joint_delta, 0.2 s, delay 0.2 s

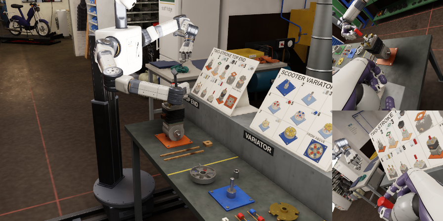R joints 68 49 -71 56 157 -100 -14, 516 -261 307, -79 58 -18, 59 80 -1, 6, tips 15 32 124, 15 61 125, 7 45 62, -10 43 56, -22 42 51. L joints 120 63 -113 125 124 -54 -34, 397 153 322, -1 0 -100, -7 100 0, 15, tips 17 -26 106, 17 -68 107, 7 -43 74, -10 -40 66, -22 -40 59. Torso joints 803. Base. Camera 1151 -1700 787, -40 84 -36, 90 43 -1

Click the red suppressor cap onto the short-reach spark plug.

R464484540476482485492494t504529488i506472487m500500501r500499500l500500500 L500500500500500500500499t500500500i500500500m500500500r500500500l500500500 B500500500
